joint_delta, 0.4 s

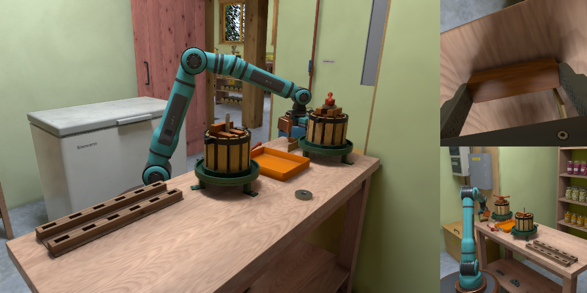R joints -98 15 98 0 67 144, -44 717 26, 0 0 -100, 72 70 0, 93. Base. Camera 1502 406 500, -95 -5 -32, -6 100 0

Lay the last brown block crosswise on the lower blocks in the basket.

R501492482501527491490 B500500500
